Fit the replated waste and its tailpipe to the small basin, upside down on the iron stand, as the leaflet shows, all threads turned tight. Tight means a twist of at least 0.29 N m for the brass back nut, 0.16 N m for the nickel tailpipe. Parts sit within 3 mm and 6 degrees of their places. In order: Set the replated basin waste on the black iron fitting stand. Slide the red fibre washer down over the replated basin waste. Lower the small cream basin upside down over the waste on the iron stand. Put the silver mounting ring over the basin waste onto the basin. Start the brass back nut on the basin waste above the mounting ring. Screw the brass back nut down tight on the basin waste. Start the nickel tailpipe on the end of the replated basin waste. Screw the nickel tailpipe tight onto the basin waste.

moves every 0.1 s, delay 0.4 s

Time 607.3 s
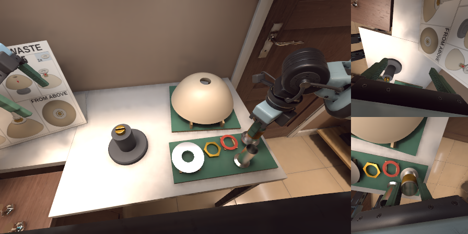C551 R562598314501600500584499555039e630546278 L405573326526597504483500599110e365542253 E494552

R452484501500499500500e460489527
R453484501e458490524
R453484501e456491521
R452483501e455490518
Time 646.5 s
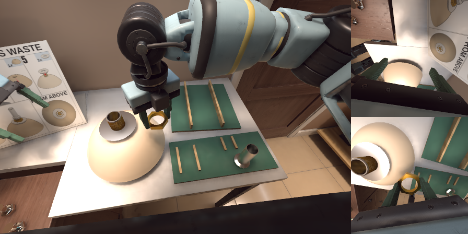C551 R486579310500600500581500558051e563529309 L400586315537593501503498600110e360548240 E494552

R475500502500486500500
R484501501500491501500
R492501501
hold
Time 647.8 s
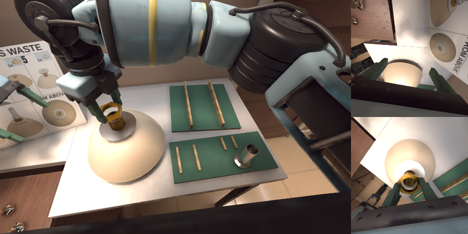C551 R459574312500600499535501594051e535528304 L400586315538593501503498600110e360548240 E494552

R501513500
R500517501
R500516501
R500512500
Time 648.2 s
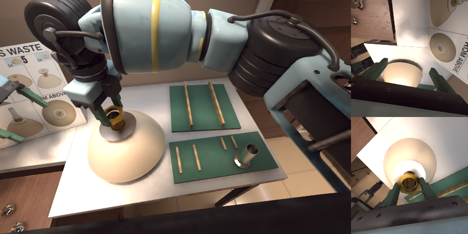C551 R459578312500600499525501597051e536530304 L400586315538593501503498600110e360548240 E494552

hold
hold
R500501501
hold
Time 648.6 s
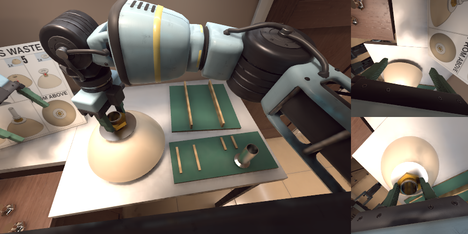C551 R459584312500600499525501597051e536534305 L400586315538593501503498600110e360548240 E494552

hold
R500501501500523500500
R500502501499546500500
R500502501499553500500e500496500
R500501501499554500500
R500501501499555500500
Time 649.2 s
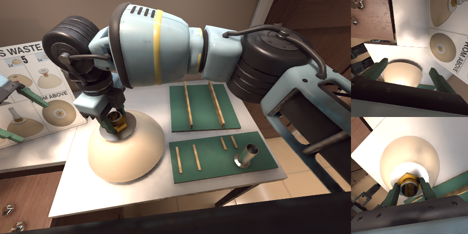C551 R459585312500600500525500597051e536534305 L400586315538593501503498600110e360548241 E494552

R500501501499555500500
R500501501499555500500
R500501501499554500500
R501501501499554500500
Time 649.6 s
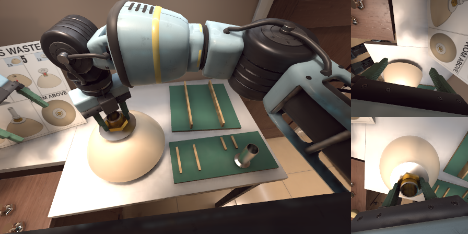C551 R459585312500600500584500554051e536532305 L400585315538593501503498600110e360548240 E494552

R501501501499555500500
R501501501499555500500
R501501501499554500500
R501501501499554500500
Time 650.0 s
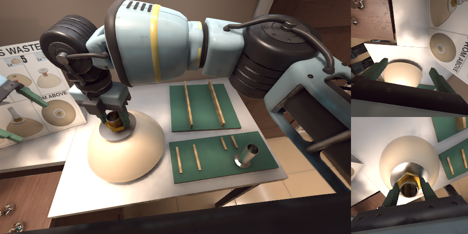C551 R459585312500600500597500475051e536531304 L400585315538593501503498600110e360548240 E494552

R501501501499554500500e501494499
R501501501499554500500
R501501501499555500500
R501501501499555500500
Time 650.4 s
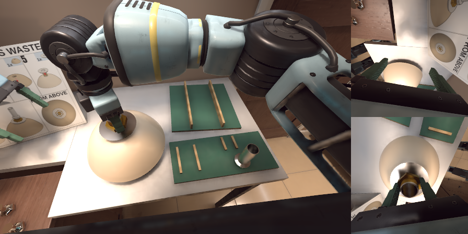C551 R459585312500600500547500412051e536530304 L400585315538593501503498600110e360548240 E494552

R501501500499555500500
R500500500499554500500
R500500500499554500500
R500500500499554501500e501492499
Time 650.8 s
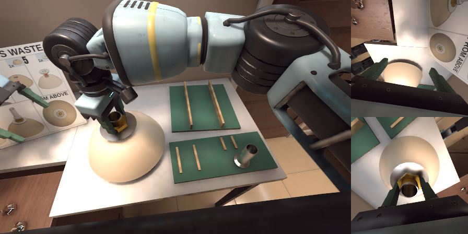C551 R459586312500600500468500405051e536528304 L400586315538593501503498600110e360548241 E494552

R500500500499554501500
R500500500499554501500
R500500500499554501500
R500500500499553501500
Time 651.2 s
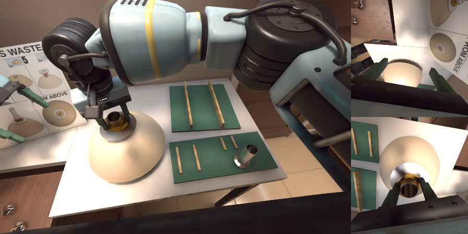C551 R459586312501600500408501460051e536526303 L400586315538593501503498600110e360548241 E494552

R500500500500554501500
R500500500500554500500
R499500500500549501500
R499500500500530501500
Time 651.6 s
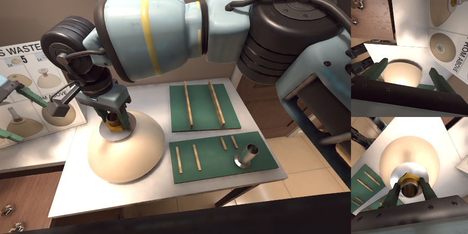C551 R460586312501600500408501540051e535522302 L400585315538593501503498600110e360548240 E494552

R499500500500511501500
hold
hold
R499500500500500501516
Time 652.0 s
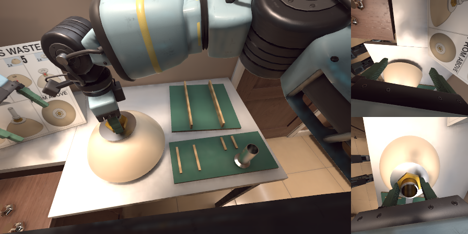C551 R460586312500600500465500594051e535519301 L400586315538593501503498600110e360548240 E494552

hold
hold
R501500500500500500500
R501500500500496500500
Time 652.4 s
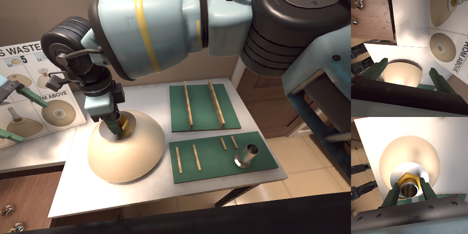C551 R460586312500600500474500597051e535518301 L400586315538593501503498600110e360548240 E494552

R500500501500478500500
R500500501500458500500
R500500500500449500500
R500500500500448500500
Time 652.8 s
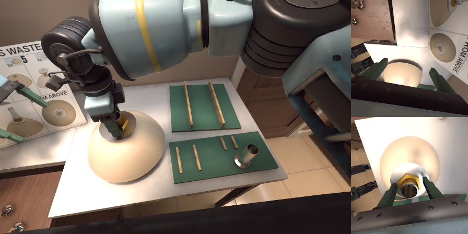C551 R459586312500600500474500597067e535518301 L400586315538593501503498600110e360548240 E494552

R500500500501448500500e501503501
R500500500501447500500
R500501500500448500500
R500501500500448500500
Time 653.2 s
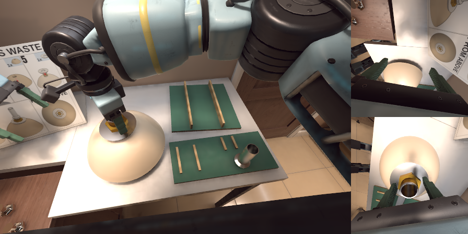C551 R459586312500600499428500570067e535521302 L400586315538593501503498600110e360548240 E494552

R500500500500448501500
R501500500500448500500
R500500500501448500500
R499500500501447501500
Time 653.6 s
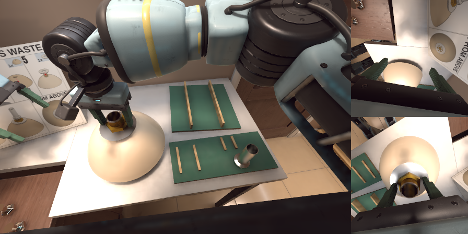C551 R459586312500600500400500496067e536524303 L400586315538593501503498600110e360548240 E494552

R500500500500447500500
R501500500500448500500
R500500500500448500500
R500500500500448500500
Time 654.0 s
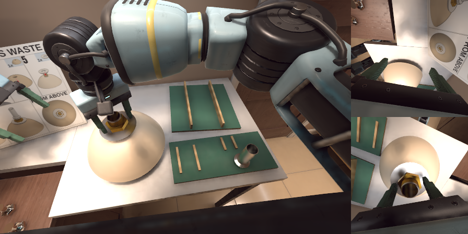C551 R459586312500600500433500426067e536527304 L400586315538593501503498600110e360548240 E494552

R500500500500447500500
R500500500500448500500
R500500500500448501500
R500500500500447501500
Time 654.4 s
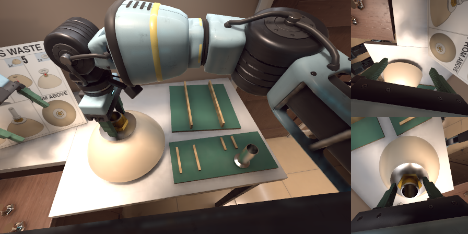C551 R460586312500600500507500400067e536530304 L400586315538593501503498600110e360548240 E494552

R500500500501448500500
R500500500501448500500
R500500500500447500500
R500501500500448500500e500501500
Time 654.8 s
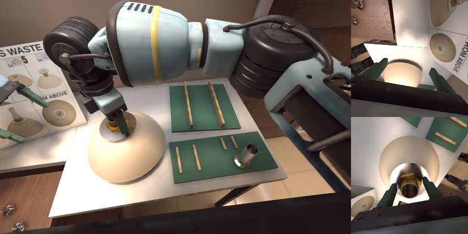C551 R459586312500600499577500437067e536532305 L400586315538593501503498600110e360548240 E494552

R500501500500448500500
R500500500500451500500
R500500500500470500500
R500500500500490500500
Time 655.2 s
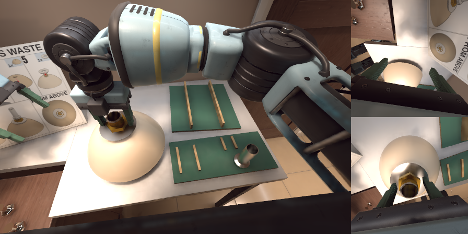C551 R459586312500600500599500512067e536533305 L400586315538593501503498600110e360548240 E494552

hold
R500500500500500500476
hold
hold
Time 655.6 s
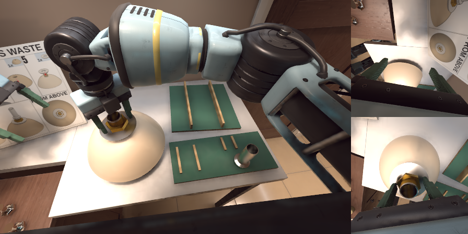C551 R459586312500600499571500570067e536534305 L400586315538593501503498600110e360548240 E494552

hold
R501500501500504500500
R501500501500524500500
R501500501500544500500
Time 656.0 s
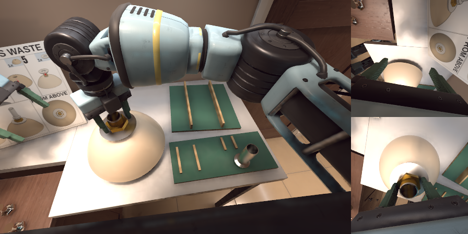C551 R459586312500600499570500571053e536534305 L400586315538593501503498600110e360548240 E494552

R501500501500553499500
R501500501500555499500
R501500500500556499500
R501500500499556499500e500493499
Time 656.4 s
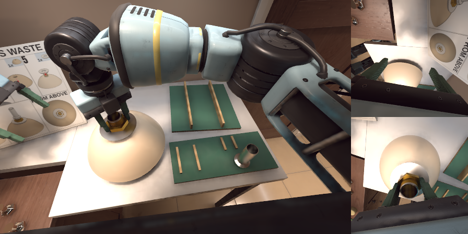C551 R459586312500600499580501560051e536534305 L400586315538593501503498600110e360548240 E494552

R500500500499555499500
R500500501499555499500
R500500501499555499500
R500500500499555499500
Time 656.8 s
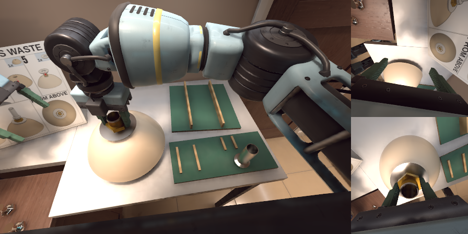C551 R459586312500600500598500481051e537533305 L400586315538593501503498600110e360548240 E494552

R500500500499555500500
R500499500499554500500
R500499501498554500500
R500499501498555500500
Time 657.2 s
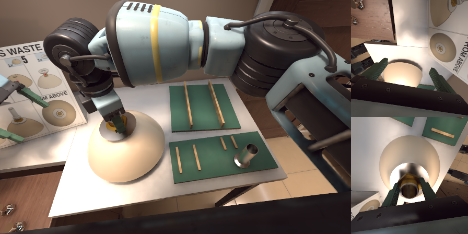C551 R459586312500600500552501415051e536530305 L400586315538593501503498600110e360548241 E494552

R500499500499554500500
R500499500499554501500
R500499501499555501500e500493499
R500499501499551501500 Le500498500
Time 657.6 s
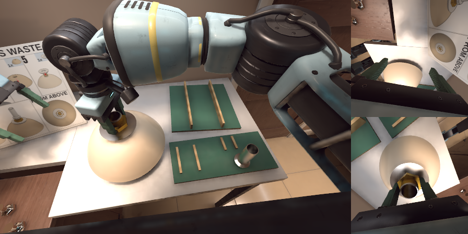C551 R460586312500600501471501404051e536528304 L400586315538593501503498600110e360548240 E494552

R500499501499532501500
hold
hold
hold
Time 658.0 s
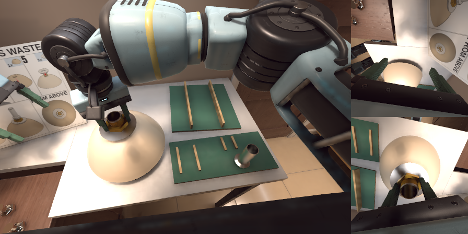C551 R460586312501600501410501457051e536525303 L400585315538593501503498600110e360548240 E494552

R500499501499500502515
hold
hold
hold
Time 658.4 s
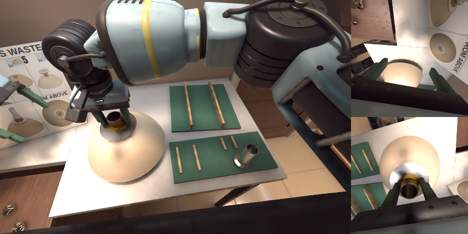C551 R460587312501600500401501484051e535525303 L400586315538593501503498600110e360548240 E494552

R500500499500496500500
R500500499500476500500
R500500500500456500500
R500500501501448500500
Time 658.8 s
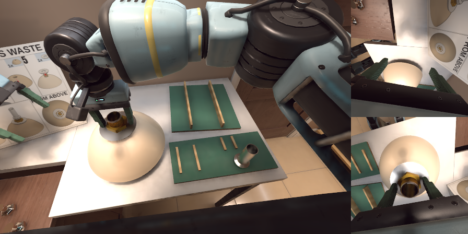C551 R460586312500600500401500485066e536525303 L400586315538593501503498600110e360548240 E494552

R499500500500446501500
R500501499500445500500
R500500500501445500500
R500500500500446500500
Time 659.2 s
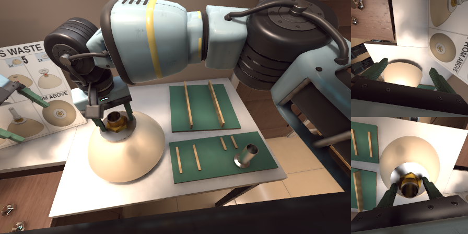C551 R460586312500600500418500443066e536526304 L400586315538593501503498600110e360548240 E494552

R500500500500445500500
R500500500500446501500
R500500500500446500500
R500501500500445500500
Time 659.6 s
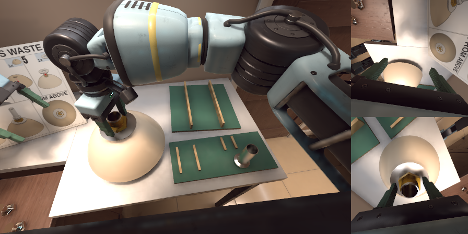C551 R459586312500600500478500403066e536529304 L400586315538593501503498600110e360548240 E494552

R500500500500446500500
R501500500501446500500
R500500500500445501500
R500500500500446500500
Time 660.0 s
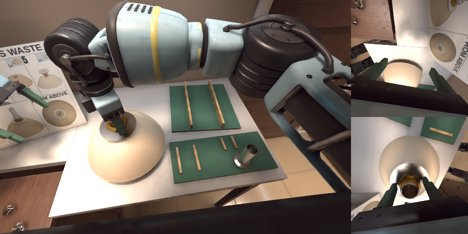C551 R459586312500600500566500425066e536531305 L400586315538593501503498600110e360548240 E494552

R500500501500446500500
R500500500500445500500
R500500500500445500500
R500500500501445500500
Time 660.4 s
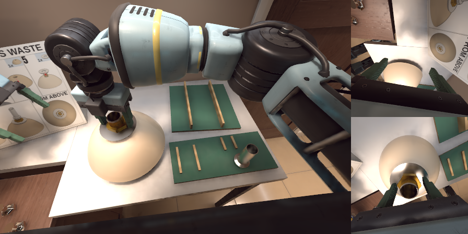C551 R459586312500600499600500499066e536533305 L400586315538593501503498600110e360548240 E494552

R500500500501449501500
R500500500500469500500
hold
R500500500500499500500
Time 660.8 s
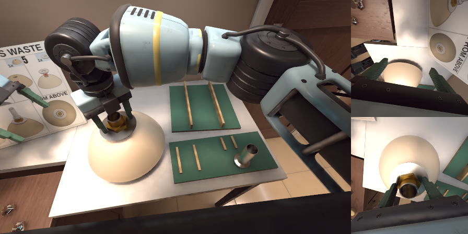C551 R459586312500600500568500574066e536535305 L400586315538593501503498600110e360548240 E494552

R500500500500500500476
hold
hold
hold
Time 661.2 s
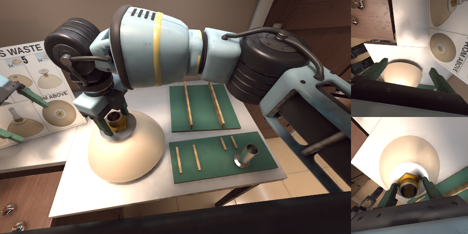C551 R459586312500600500535500594066e536535305 L400586315538593501503498600110e360548240 E494552

R500500501500505500500
R500500501500524500500e501496500
R500500501500544500500
R500500501500553500500
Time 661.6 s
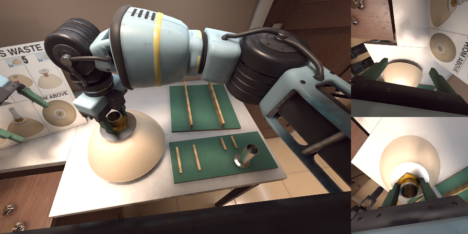C551 R459586312500600499535500594051e536535305 L400586315538593501503498600110e360548241 E494552

R500500501500555500500
R500500501500556500500
R501500501499555500500
R501500501499555500500
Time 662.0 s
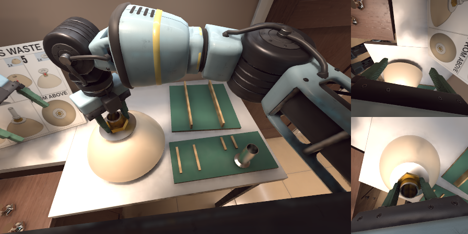C551 R459586312500600500572500569051e536534305 L400586315538593501503498600110e360548240 E494552

R501500501499555500500
R500500501499555500500
R500500501499556500500e499494499
R501500501499556500500
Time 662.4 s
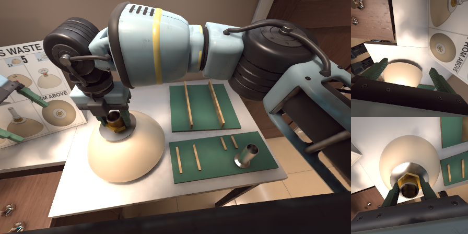C551 R459586312500600500600500492051e537533305 L400586315538593501503498600110e360548240 E494552

R501500501499555500500
R501500501499556500500
R501500501499556500500
R501500501499555500500
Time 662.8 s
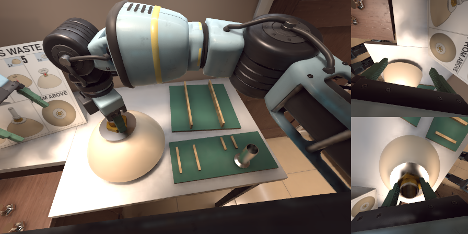C551 R459586312500600500561500421051e536531305 L400586315538593501503498600110e360548240 E494552

R501500500499555500500
R500500500499555500500
R500500500498556501500e500493499
R500500500499555501500
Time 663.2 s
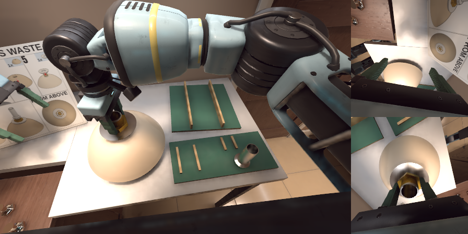C551 R459586312500600501482501402051e536529304 L400586315538593501503498600110e360548240 E494552

R500500500499555501500
R500500500499555501500
R500500500499554501500
R500500500499554501500
